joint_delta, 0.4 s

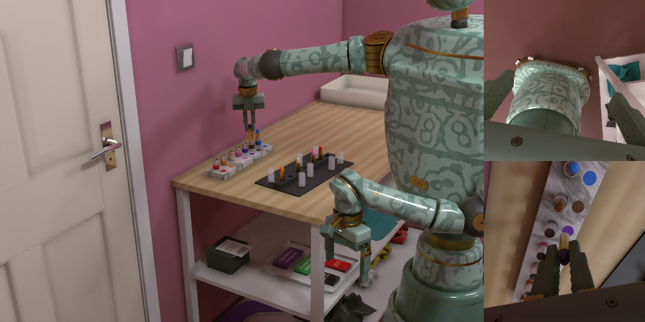R joints 84 48 112 62 -64 -90 38, 157 -759 121, -1 2 -100, -83 55 1, 13. L joints 26 -5 -44 89 62 -136 97, 385 -5 17, 0 0 -100, 0 -100 0, 110. Torso joints 372. Base. Camera 1239 897 801, -49 -78 -38, -84 55 -4

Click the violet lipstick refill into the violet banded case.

R479523517424492508547487 L500500500499500500500500 B500500500
